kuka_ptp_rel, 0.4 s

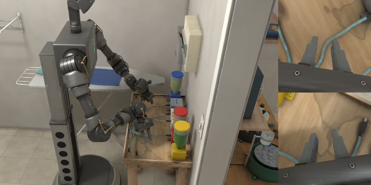R joints 21 27 -55 104 26 -102 79, 480 -269 71, 28 -38 -88, -81 -59 -1, 27. L joints 30 13 -69 93 27 -104 82, 501 132 70, 33 34 -88, 73 -69 1, 27. Torso joints 940. Base. Camera 422 -1563 1298, 0 83 -56, 100 1 2

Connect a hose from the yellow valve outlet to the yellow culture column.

R: PTP_REL {A1 -1.00, A2 3.01, A3 -3.05, A4 2.04, A5 3.87, A6 -6.51, A7 13.63}
L: PTP_REL {A1 -1.78, A2 6.56, A3 -1.63, A4 5.04, A5 4.82, A6 -6.05, A7 10.65}
